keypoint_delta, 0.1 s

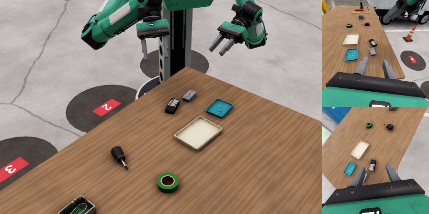R -27 648 1138, 10 74 -67, -99 16 3, 62. L 207 689 1249, -66 49 -57, -60 11 79, 46. Camera 1651, -1 61 79, 100 2 0

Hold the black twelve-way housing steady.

R529528461485521514485517530 L469509484507515510506519509
